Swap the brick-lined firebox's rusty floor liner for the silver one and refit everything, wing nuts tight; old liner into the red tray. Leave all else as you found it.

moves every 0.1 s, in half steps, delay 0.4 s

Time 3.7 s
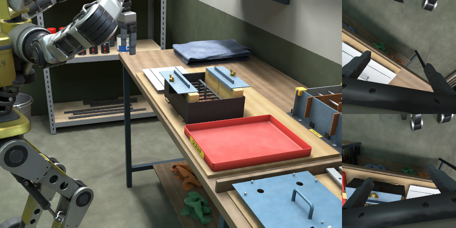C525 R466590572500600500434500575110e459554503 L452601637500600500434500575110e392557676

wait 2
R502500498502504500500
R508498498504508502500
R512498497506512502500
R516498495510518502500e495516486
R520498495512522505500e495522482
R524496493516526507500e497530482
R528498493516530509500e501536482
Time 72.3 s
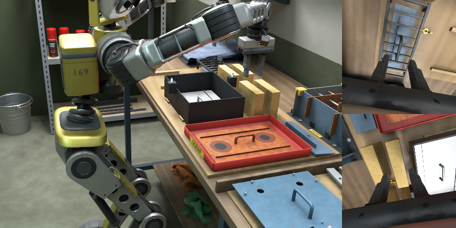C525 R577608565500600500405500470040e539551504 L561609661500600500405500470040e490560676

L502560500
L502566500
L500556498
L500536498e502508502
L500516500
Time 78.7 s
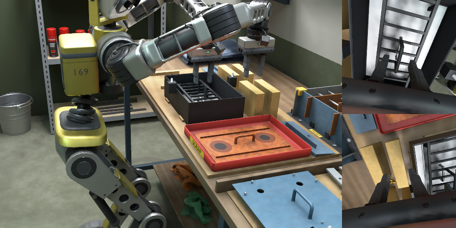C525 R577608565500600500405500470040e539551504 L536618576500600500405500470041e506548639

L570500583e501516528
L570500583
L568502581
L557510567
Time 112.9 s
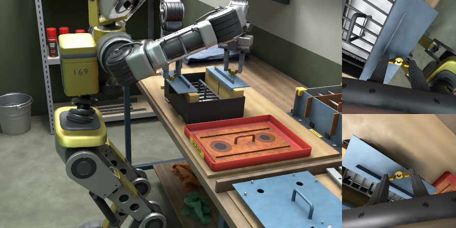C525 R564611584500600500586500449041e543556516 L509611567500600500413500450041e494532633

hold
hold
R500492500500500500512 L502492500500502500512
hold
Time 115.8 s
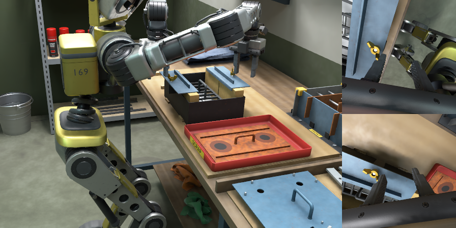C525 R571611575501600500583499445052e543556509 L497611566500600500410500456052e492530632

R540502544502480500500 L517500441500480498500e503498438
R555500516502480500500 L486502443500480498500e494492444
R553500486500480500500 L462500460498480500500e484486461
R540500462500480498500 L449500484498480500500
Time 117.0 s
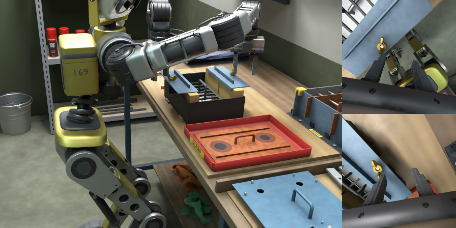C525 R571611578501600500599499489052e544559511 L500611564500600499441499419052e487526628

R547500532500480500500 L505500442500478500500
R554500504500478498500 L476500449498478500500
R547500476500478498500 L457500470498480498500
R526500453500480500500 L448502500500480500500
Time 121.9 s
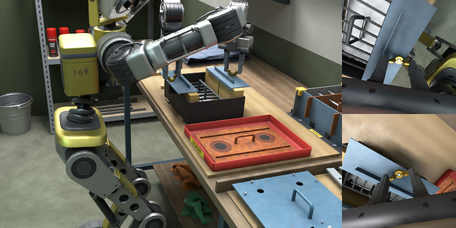C525 R564612584500600500584500446040e543555515 L509612567500600501411500455040e496535634

R500502500500500500510 L500502500500500500510
R500502500500500500508 L500502500500500500508
hold
hold
R502488500 L500490500
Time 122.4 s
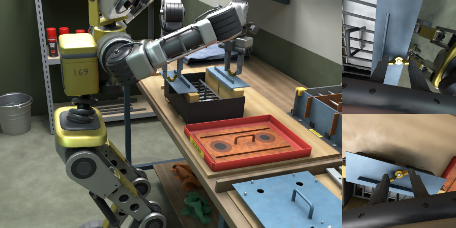C525 R564612584500600500573500432040e543554515 L509612567500600500404500471040e499538636

R500470500 L500472500
R500448496 L500448504
R502428492 L498428508
R509420474500500500532 L493420524500500500532
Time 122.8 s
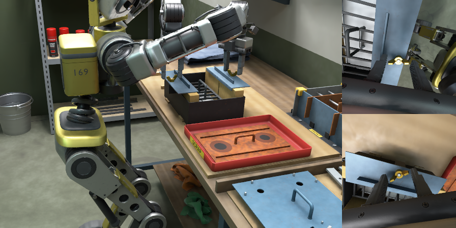C525 R564612584500600500573500432048e543555515 L509612567500600500404500471048e499538636

R514430453e481472471 L486430547e464480548
R521452433 L479450567e459486566
R524474421 L474474581
R523492423 L477492577
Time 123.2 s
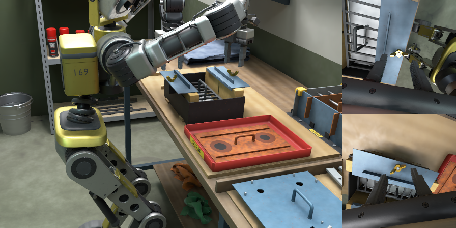C525 R564602584500600500573500432048e541551515 L509602568500600500404500471048e496535638

R519498439 L481500559
R512500462 L488500536
R507500484 L495500516
hold
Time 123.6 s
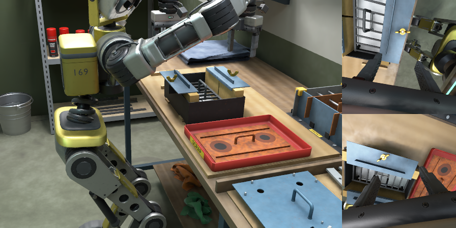C525 R569591568500600501573500432080e537548503 L504591583500600500404500471080e487534655

R500502500
L500500500
hold
hold
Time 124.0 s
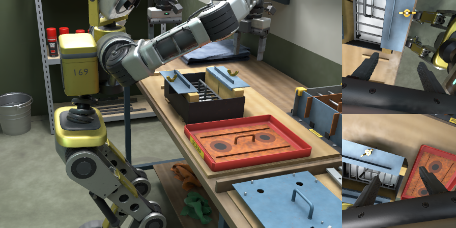C525 R571591562500600501573500432080e537549499 L502591590500600500404500471080e484535660

hold
hold
hold
hold
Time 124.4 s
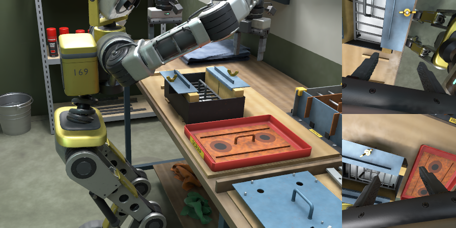C525 R571591562500600500573500432080e537549499 L502591590500600500404500471080e485535660

hold
hold
hold
hold
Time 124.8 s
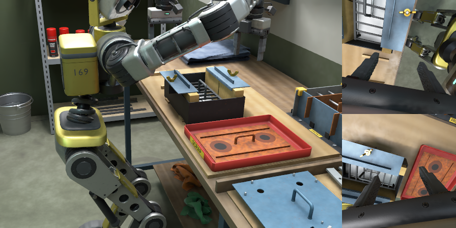C525 R571591562500600500573500432080e537549499 L502591590500600500404500471080e485535660

done
